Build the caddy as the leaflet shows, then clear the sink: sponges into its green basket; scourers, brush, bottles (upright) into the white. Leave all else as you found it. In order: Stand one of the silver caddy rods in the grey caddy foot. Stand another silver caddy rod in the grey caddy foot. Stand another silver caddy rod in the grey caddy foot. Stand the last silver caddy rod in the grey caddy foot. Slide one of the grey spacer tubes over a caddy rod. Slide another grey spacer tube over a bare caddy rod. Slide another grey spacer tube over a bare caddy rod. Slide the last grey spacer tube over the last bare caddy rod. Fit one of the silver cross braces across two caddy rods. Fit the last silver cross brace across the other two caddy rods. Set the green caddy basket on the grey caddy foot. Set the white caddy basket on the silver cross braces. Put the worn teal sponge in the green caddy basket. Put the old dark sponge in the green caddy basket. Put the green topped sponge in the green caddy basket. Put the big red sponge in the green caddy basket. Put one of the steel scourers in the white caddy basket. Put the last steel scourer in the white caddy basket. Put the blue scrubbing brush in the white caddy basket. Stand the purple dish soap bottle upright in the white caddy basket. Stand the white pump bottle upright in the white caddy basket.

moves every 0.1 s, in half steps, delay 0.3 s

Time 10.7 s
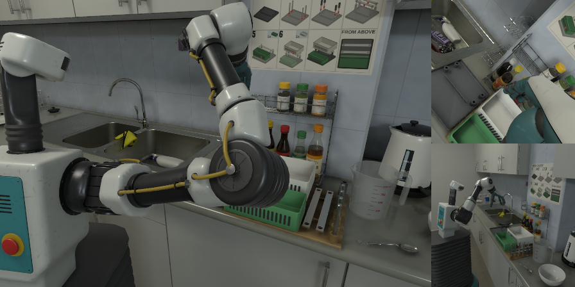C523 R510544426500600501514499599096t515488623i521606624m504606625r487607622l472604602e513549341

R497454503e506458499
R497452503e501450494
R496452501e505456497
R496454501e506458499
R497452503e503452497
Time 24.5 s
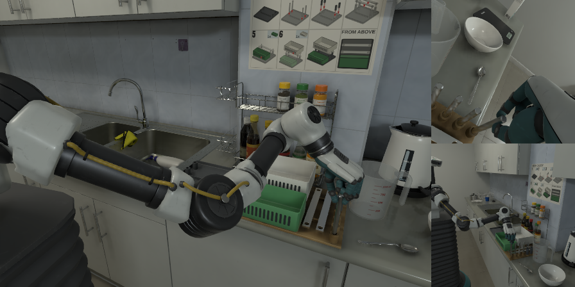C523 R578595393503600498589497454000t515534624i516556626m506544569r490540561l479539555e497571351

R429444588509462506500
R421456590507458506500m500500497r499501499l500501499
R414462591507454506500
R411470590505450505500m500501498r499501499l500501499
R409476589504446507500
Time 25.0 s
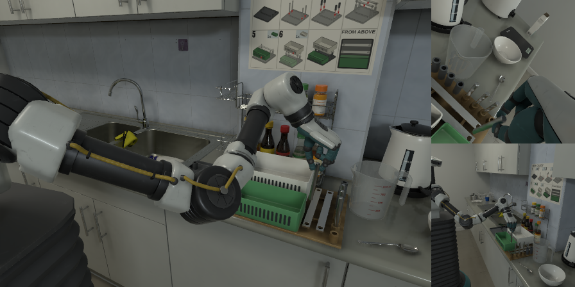C523 R565580410499600505597503477001t515534624i516556626m506544565r491541558l479540552e496569357

R407482589503444505500
R405486588503442503500r500502499l500501500
R405492586503442503500
R405496586501440502500
R403500588502438500500
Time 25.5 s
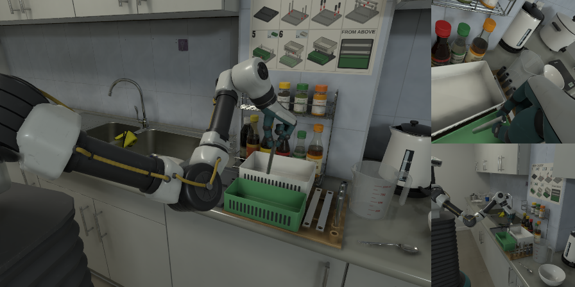C523 R541575435491599506596507525001t515534624i516556626m506545563r490541557l478541551e488574371

R403504588503436497500
R405508588503436497500
R409510589505438495500
R409514589505438495500
R408518591506436493500
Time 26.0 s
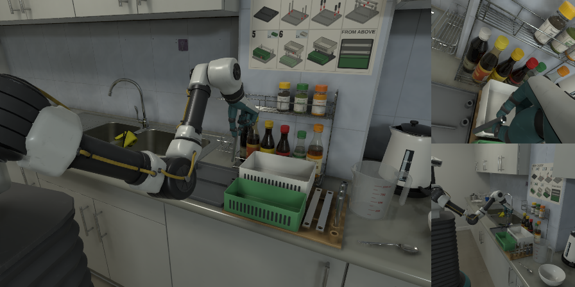C523 R516576459489599501567506574001t515534624i516556626m506545563r490543556l478542551e474577387

R410522592506436491500
R411526590508438492500
R418532585508440492500
R427538581508444492500
R452542556507460496500
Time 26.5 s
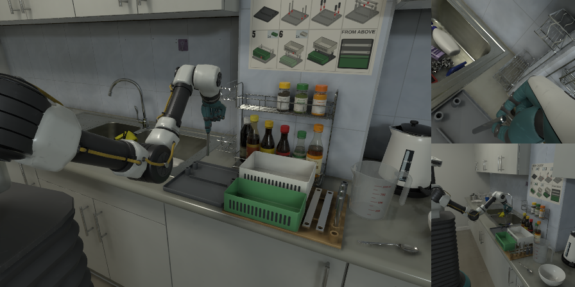C523 R492581484495600500514501599001t515534624i516556626m506545563r490543556l478542551e458574400

R477544525505480497500
R495532505
R499512498
hold
hold
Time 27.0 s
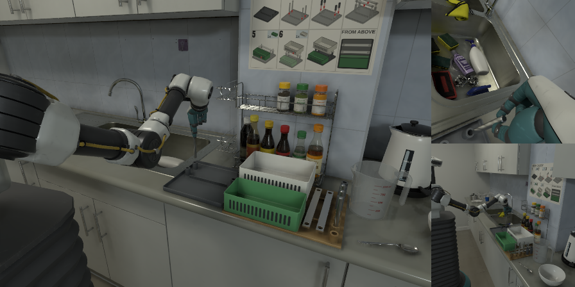C523 R479593499500600504478496597001t515534624i516556626m506545563r490543556l478542551e451568408

hold
R498500500
R498504500
R497508497
R497508497
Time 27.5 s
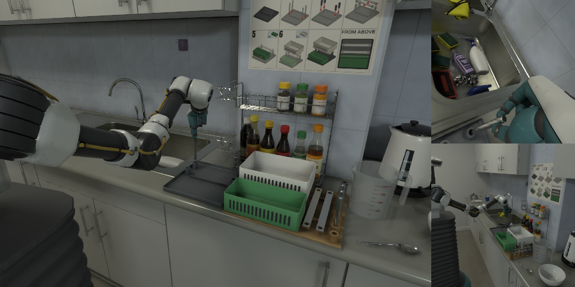C523 R479594499500600504478496598001t515534624i516556626m506545563r490543556l478542551e451568407

R496506499
R496508499
R496508499
R498508500
R498508500498500500500
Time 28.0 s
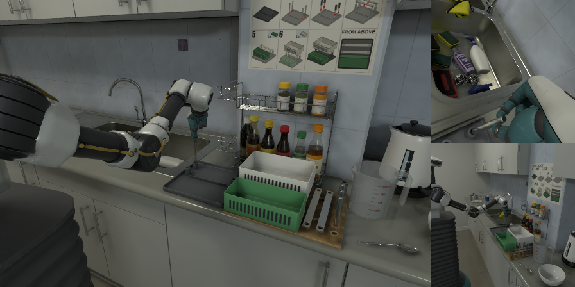C523 R479597499500600504478496598001t515534624i516556626m506545563r490543556l478542551e451569407

R499508498
R496506499
R496508499
R496508499
R499508498
